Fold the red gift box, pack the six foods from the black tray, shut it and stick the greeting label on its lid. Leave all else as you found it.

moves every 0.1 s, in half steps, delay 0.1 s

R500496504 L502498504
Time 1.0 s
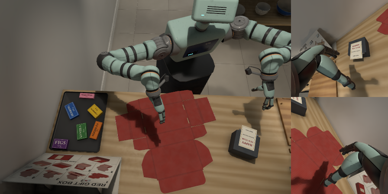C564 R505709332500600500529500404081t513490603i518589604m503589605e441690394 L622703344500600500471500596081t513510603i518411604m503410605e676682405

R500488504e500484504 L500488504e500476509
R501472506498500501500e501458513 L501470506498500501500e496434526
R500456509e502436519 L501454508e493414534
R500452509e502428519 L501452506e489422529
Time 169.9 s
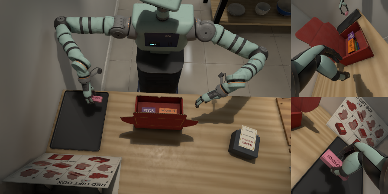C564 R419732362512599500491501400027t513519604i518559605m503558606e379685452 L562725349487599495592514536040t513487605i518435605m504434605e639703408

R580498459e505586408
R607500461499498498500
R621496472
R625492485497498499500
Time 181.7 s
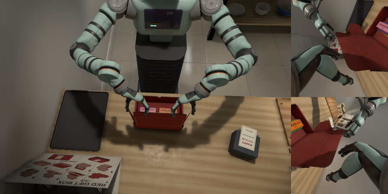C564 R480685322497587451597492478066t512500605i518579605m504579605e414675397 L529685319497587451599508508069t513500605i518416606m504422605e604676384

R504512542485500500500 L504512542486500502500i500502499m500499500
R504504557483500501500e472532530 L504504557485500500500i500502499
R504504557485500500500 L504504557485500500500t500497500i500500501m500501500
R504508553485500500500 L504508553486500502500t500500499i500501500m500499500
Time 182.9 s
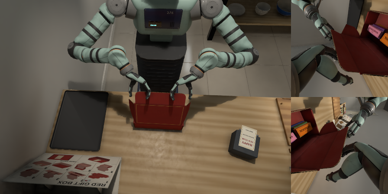C564 R482695349495571430597487481066t513500605i517579605m504579605e401691414 L531695345495571429599513506066t513500604i517423605m504421605e619693399

R503518525518500501500 L503518525519500498500
R500518520528500498500 L501518522527500497500
R500518515534500498500 L501516517533500496500
R501520513536498497500 L501518513536500497500i502500501
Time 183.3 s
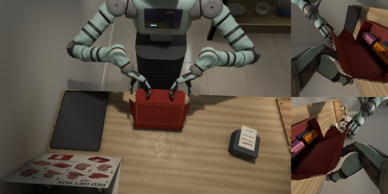C564 R483699353496580440597489479066t513500605i517579605m504579605e400689414 L531699350496580439599510507066t513500604i517421605m504421605e620691399

R500522509536498497500i502499501e509490485 L500522509536502497500i503500501
R500530504532500499500 L500532504531502497500
R501540502524500500500 L500540500525500497500
R500540496509500500500 L499540494510500498500e488526503
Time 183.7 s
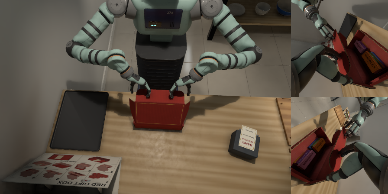C564 R483705356498593463597493477066t513500605i517579606m504579605e401687411 L531705352497592462599507509066t513500604i517421605m504421605e619688397

R498538490495500502500 L500536489493500499500
R498538486486500504500 L498538486487500499500i499500500
R499534483486500502500i499500500 L499534483485500500500
R499520487490500502500 L501520488
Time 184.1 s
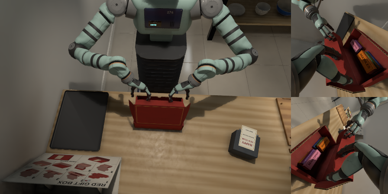C564 R483714354498592462597493477066t513500605i519578606m504579605e403692413 L531714350497592462599507509067t513500604i519421606m503421605e618694399

L500506496
L501498502497500499500m500501500
R500494504502500499500 L500494504501500497500
R500482511514500498500m499500501 L500480511514498498500
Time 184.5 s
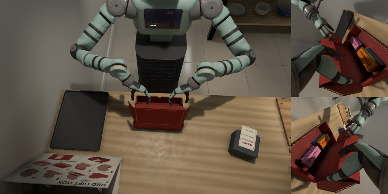C564 R482716352497591458597493478066t513500605i518578606m504579605e403695414 L531716349497591458599507508067t513500604i518421606m504421605e617696400

R502464514528500498500 L502464514528498498500
R501444506532500499500 L501444506530500498500
R499430494528502498500i500500499 L499430494528500498500
R494428483520504495500 L503428483521498502500
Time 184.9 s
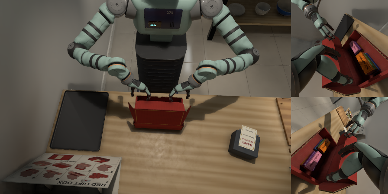C564 R483709354498597474597495477066t513500605i518578606m503579606e403686409 L531709351499596473599504510066t513500604i518421606m504422605e617688395

R489436474512506492500 L506438475514494507500
R482460469500514485500m500500499 L512462468502486514500
R478486466488522479500e490530518 L518484461492480521500
R474498466486524478500e489544525 L521496460488476523500
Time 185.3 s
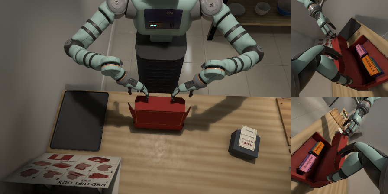C564 R480697347505598481594489468066t513500605i518578605m503578605e403681407 L533697344492598482598511518066t513500604i518421606m504422605e617681392

R472498462484524479500 L523500459486476524500
R471498460484524479500 L522500457487476525500
R473500464485522481500 L520500461488476523500e502546523
R484500479490514487500 L512500477491486513500e498532514
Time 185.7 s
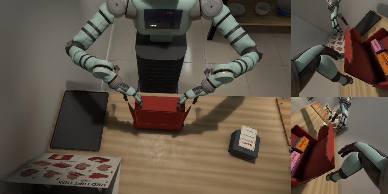C564 R475697339516594470585472456066t513500605i518578605m503579605e401687411 L537697335480594472591528532066t513500604i518421606m504422605e619687397

L505500496495496504500
hold
hold
R507518492498504505500 L492518493498496496500
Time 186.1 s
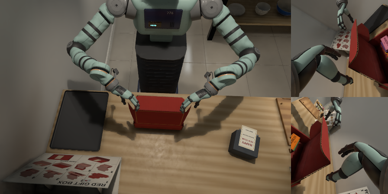C564 R473697336519592465580465452066t513500605i518578605m503579605e401690413 L538697332477592467586535536066t513500604i518421606m504422605e619691399

R511540482498506510500 L484540483499494492500
R515550485 L483550488499496494500
R517550494501502502500 L484550498
R525534511501498502500 L477534512498502496500
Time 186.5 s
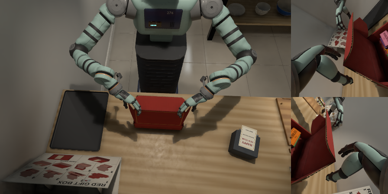C564 R475705333514592464581468450066t513500605i518578605m503579605e404693412 L536705329481592466587532538066t513500604i518421606m504422605e616695398

R530520524502496504500 L473520528500504496500
R526518532502496499500 L477518537503504501500
R518522536501496493500 L487522539503504507500
R515524537499494487500 L493524538501506513500
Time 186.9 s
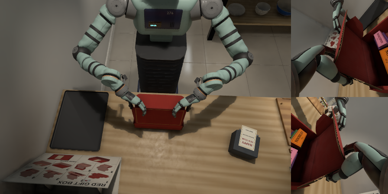C564 R480712337514593466582469451067t512499604i518578605m503579605e406697413 L531712333482593467588531537067t512501604i518421606m504422605e614699399

R510524537498492486500 L498524538500508515500t501498501
R508526538500486485500 L498526538500514515500t502497501
R506528539501482482500 L498528538503518516500
R503528536501478482500t503502500e500530533 L500528535504522518500t503496501
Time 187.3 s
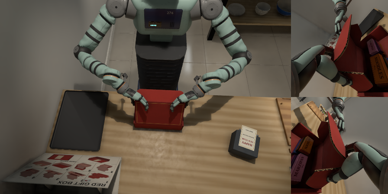C564 R483718345526591466582461457067t511499604i518578605m503579605e404703420 L530718342470590470587539531068t511502604i518421606m504422605e617705406

R501530532503474481500t503503500 L503528531506526517500t502496501i500501500m500501500
R502528528505472482500t504503500 L504528529507528516500t502492501i500504500m500503500
R501528526506470484500t504503501i500500501 L503528527509530516500t502489501i499506501m500504500
R500528524509468485500t504503501 L504528524512532512500t502489501
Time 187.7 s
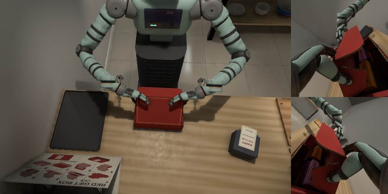C564 R484724352543587475582451472067t512499604i517578605m503579605e404709426 L530725349454587480586549516066t511501605i518422606m504423605e619710412

R497524523511470491500 L505524522512532508500t501493500i500504500
R488510517509476500500 L513510514508526499500t500497500i501502500
R483498510506482508500 L519498507503518492500t500501500m500499500
R487496506501490508500t500502500 L515496504501510493500t500499500m500501500
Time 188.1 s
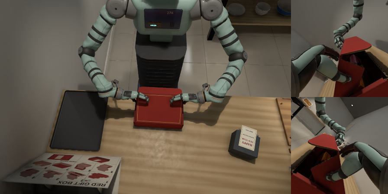C564 R482729357552585492584447488065t515501605i517579606m503579605e406710424 L532730354448585499585552500059t512496605i517423606m504426605e616710410

Rt498499500i501499499 Lt500499500m499500500
R499496503501498502500 Lt500501500i500501500m500497500
Lt500505499i501499499m500496500
Rt499499500
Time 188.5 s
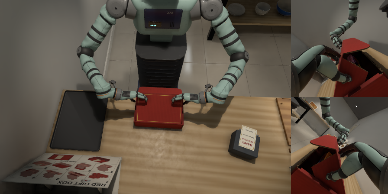C564 R481729357550586494586450490065t514501605i518579605m503579605e405709424 L533729354449586501586551498059t512496605i517422606m503425605e617709409

R501494508 Li501499500m500498500
R505468531502502505500
R511446559504504514500i500499501
R522458584507506521500i500500501
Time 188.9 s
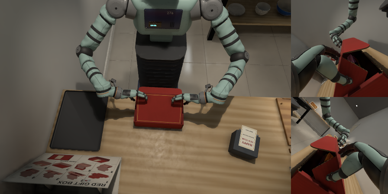C564 R482725362547588495588453489066t513500605i518579605m503579605e400704426 L533729354449586501586551498067t512500604i518420605m503422605e617709409

R535484598510506526500 Li500501500
R553508593513506529500
R564524574513508529500
R566532525508506523500
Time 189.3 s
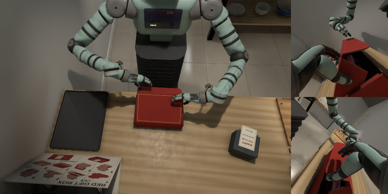C564 R488723379530595499594470482066t513500605i518579606m503579605e396698426 L533729354450586501586550498066t512500604i517421605m503422605e617709409

R559536480505504515500
R535534465495502509500
R511528466486500504500 Li501501501
R498522470483500501500
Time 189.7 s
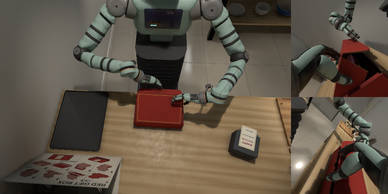C564 R500732378517599499596483478066t513500605i518579606m503578605e406702416 L533730354449586501586551498067t512500604i518421605m503422605e617709409

R497518473483500501500m500501501 L498498505499500498500
R498520486487500501500 L500502515499496494500i501502500
R500522500 L503508525501494487500
R501520506m499502500 L502510523499496478500
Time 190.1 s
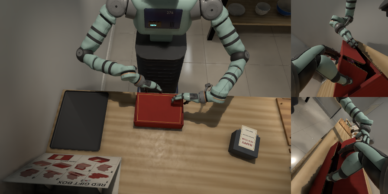C564 R499737373516598490596482480066t513500605i518579606m504578606e407705417 L534730356453588500588547500066t512500604i518421606m503422605e619708411

R500516509e505518511 L501508517500500471500
R500504509 L498510516500502465500
R500490511 L498512514499500463500
R501482526 L499514513499500463500i501503500
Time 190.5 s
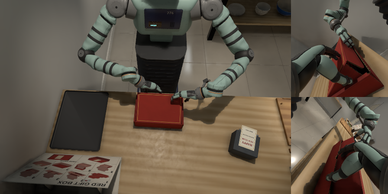C564 R500740374516598490596482480066t513500605i518579606m504579606e408707419 L534733359470596499596530501067t512500604i517420605m503422605e621703407

R500476539m499500500 L498520514501502464500
R490466535m500499500 L496520511500502467500
R478460523 L497518508499500468500
R483474510 L498516505499500474500
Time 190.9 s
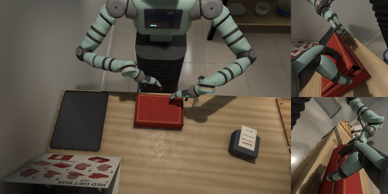C564 R498734381516598489596482480067t513500605i518579606m503579605e403704421 L535738361500600499600500500066t512500604i518421605m503422605e617696399

R493490503 L497512503501500482500
hold
R503498501 L501500502i499499500
hold
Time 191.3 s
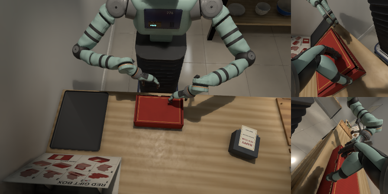C564 R496732382516598489596482480066t513500605i518579606m503579605e402703421 L534740361511599500599489501066t512500604i518423605m503421605e615695397

hold
Li500499500
hold
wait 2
R488494483502500504500t500504500i500496500m500495500 L511462500499494503500t500493500i500506500m500506500
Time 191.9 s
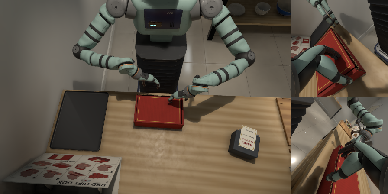C564 R496732382516598489596482480066t513500605i518579606m503579605e402703421 L534740361511599500599489501066t512500604i518422605m503421605e615695397

R475490465505502506500t500510500i500490500m500489500 L525428497498484505500t500487500i500512500m500512500
R473488459506502508500t500511500i500490500m500488500 L547444492495470509500t500487500i500512500m500512500
R473488459504502509500t500510500i500490500m500488500 L564478487491458515500t500488500i500512500m500512500e561496558
R476488461504502509500t500510500i500490500m500495500 L573492487490452518500t500497500i500502500m500501500e563504572
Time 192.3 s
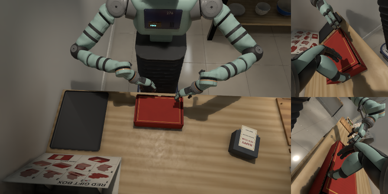C564 R490731373510599493597488478044t513510605i518568606m503566606e401697417 L544730359504600497597497523040t512487604i518435605m503434605e626689404

R476488461504502509500t500504500i500495500m500494500 L578494487490450516500t501491499i500505499m500502499e557498573
R474490461504502509500t500503500i500496500 L575496486491450515500t500499500i500503500m500503500
R471490460503502507500t499500500m500499500 L572496485492450517500i500501500m500501500
R470490458503502507500t500505499i500495499m500499499 L572496485490450516500t500493499i500505499m500503500
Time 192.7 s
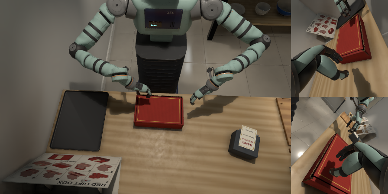C564 R485729365505600496597495477034t513515605i518562606m503561606e402693414 L558730356495599491584509554032t513482604i518439605m503437605e635688416

R472490458504502509500t500502500i500499500 L572498485490450516500t500499500i500501500
R473488459504502509500t500502500m500499500 L573498487490450516500t500496500i500503500
R473488459504502509500 L577498485488454517500t501490498i500507499m500504499
R473488459504502509500 L589504484480472518500t500502501i500499501m500501501
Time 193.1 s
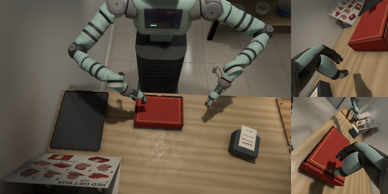C564 R478727354498600500597502476030t513518605i518560606m503561605e404687408 L577729351487597478552525581024t513478604i518443605m503439605e644687435

R475490463504502509500 L603512485471492519500i500497501m500500501
R484494479 L595512486471500518500
R493496494499500503500 L583510485472500515500t500503500i500498500
Re500500500 L583508485473498512500e504414470
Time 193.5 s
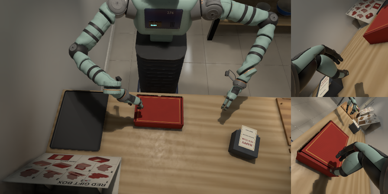C564 R475726349493600502597507475030t513518605i518560606m503560605e406685405 L596732347474588459545548575029t513481605i518440606m503440605e648672440

L599504482470496516500e499474487
L606510483465500520500e497522488
L613514482463500521500
L611518479464500523500
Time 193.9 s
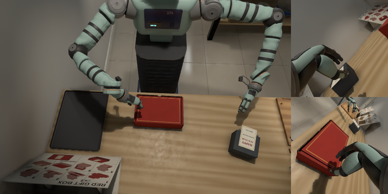C564 R474726349493600502597507475030t513518605i518560606m503560605e406685405 L617733343466573441538568563030t513482604i518439605m503440605e648669438

L575538462472500517500
L531558447483498510500
L503542459
hold
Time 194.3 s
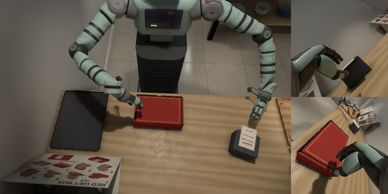C564 R475726349493600502597507475030t513518605i518560606m503560605e406685405 L630742334457558430530582549030t513482604i518439605m503440605e642689430

L496498500
hold
hold
hold
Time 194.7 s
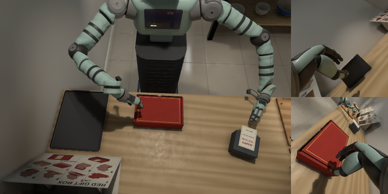C564 R475726349493600502597507475030t513518605i518560606m503560605e406685405 L630743333459558430530582550030t513482604i518439605m503440605e640692428

R497500499 L497498499
R497500499 L497498497
hold
hold
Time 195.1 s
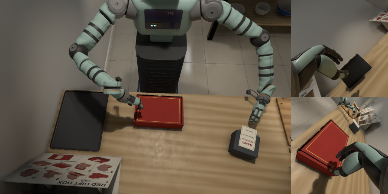C564 R475726348493600502597507475030t513518605i518560606m503560605e406685405 L630743332459558430530582550030t513482604i518439605m503440605e640692428

hold
L488494477498502501500t500495500i500506500m500505500
L477492453
L475494450t500495500i500506500m500506500
L480496461t500496500i500506500m500506500
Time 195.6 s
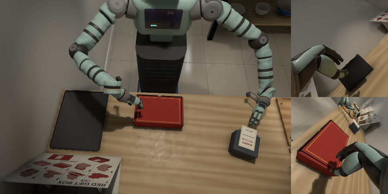C564 R475726348493600502597507475030t513518605i518560606m503560605e406685405 L627743326457557430530582549021t513478604i518444606m503444606e635695421

L487496475t500496500i500506500m500506500
L492494486i500506500m500506500
Lt500496500i500506500m500506500
Lt500496500i500506500m500506500
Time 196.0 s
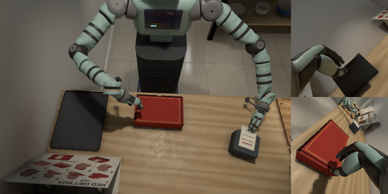C564 R475726348493600502597507475030t513518605i518560606m503560605e406685405 L625743320458557430530582549010t513474604i518451606m503451606e633696417

Lt500496500i500506499m500506499
Lt500496500i500505499m500505499
Lt500495500
Lt500496499m500501499
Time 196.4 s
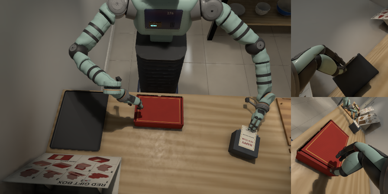C564 R475726348493600502597507475030t513518605i518560606m503560605e406685405 L625743320458557430530582549002t513471605i518456606m503456605e633696417

Lt501491497i499506498m500502499
Lt501487495i499509496m501504498
hold
Li499509496m501505498
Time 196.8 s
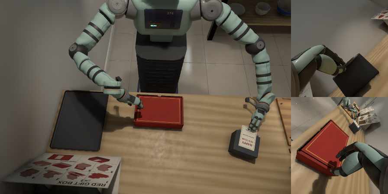C564 R475726348493600502597507475030t513518605i518560606m503560605e406685405 L625743320458557430530582549000t513468604i518457606m503456605e633696417

L497496503m500505497
L500486509t501490496
L502470514
L506456524
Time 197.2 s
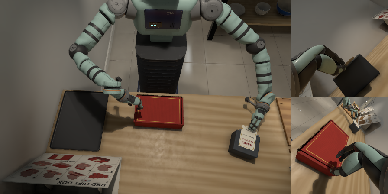C564 R475726348493600502597507475030t513518605i518560606m503560605e406685405 L625741320458557430530582549000t513467604i517458605m504458604e635693420

L509444529
L509436531
L509430531
L500418535e529430535
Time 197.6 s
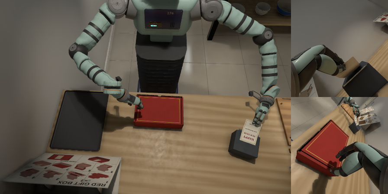C564 R475726349493600502597507475030t513518605i518560606m503560605e406685405 L627731326458557429530582549000t513467603i517458605m504458604e641685426

L485412535498500501500e525422541
L447438533499496503500e516442536
L408474528501494502500
L391492525500494500500
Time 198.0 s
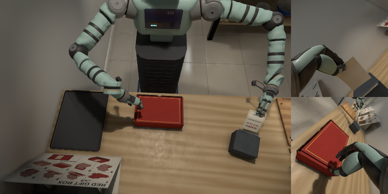C564 R475726348493600502597507475030t513518605i518560606m503560605e406685405 L622715333459557429528582550000t513467603i517458605m504458604e647670435

R498498501 L390498523500494500500
L392498522500494500500
L392500524498494501500e494556507
L392500524498494501500e488562499
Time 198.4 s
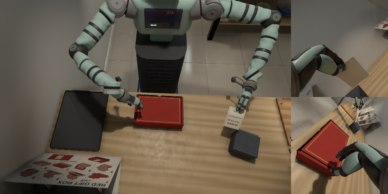C564 R474726348493600502597507475030t513518605i518560606m503560605e406685405 L599715337464558427526582552000t513467603i517458605m504458604e647675440

L392498522500494500500e484556483
L392498522499494498500
L392500522499492498500
L392500522500492500500
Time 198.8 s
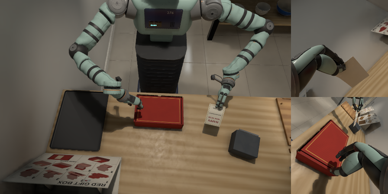C564 R475726348493600502597507475030t513518605i518560606m503560605e406685405 L572715342468557424522582552000t513467603i517458605m504458604e642690434

L392502522500494500500
L393500522501494497500
L393500522501492497500
L392500522500492500500
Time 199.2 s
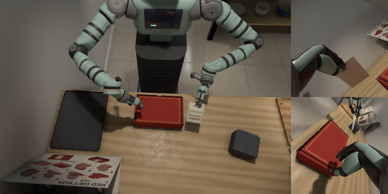C564 R474726348493600502597507475030t513518605i518560606m503560605e406685405 L551716346472557423519582554000t513467603i517458605m504458604e634702426

L392500522500494500500
L393500522500494500500e395574475
L394500523500494500500
L394498523500494500500m500503499
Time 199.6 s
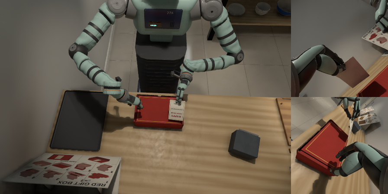C564 R474726348493600502597507475030t513518605i518560606m503560605e406685405 L527717350477557421516582555000t513467603i517458605m504458604e612719418

L401498523500494500500
L439498514500496500500
hold
L503498503
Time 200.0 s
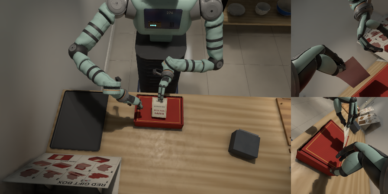C564 R474726348493600502597507475030t513518605i518560606m503560605e406685405 L507717354481557420514582556000t513467603i517458605m503458605e590729416

L505498502
hold
hold
L503498501
